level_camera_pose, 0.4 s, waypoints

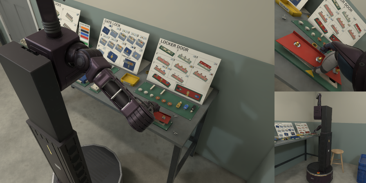R 84 970 858, 2 99 16, 51 -15 85, 52, tips 12 8 105, 20 72 105, 5 73 105, -8 35 49, -18 35 44. Base. Camera 1803, 0 68 73, 100 0 0
R521743464502599516551485585052t500500500i500500500m500500500r500500500l500500500 B500500500

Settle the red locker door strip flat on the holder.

R520743463507598520557479579037t501508500i500496500m500496499
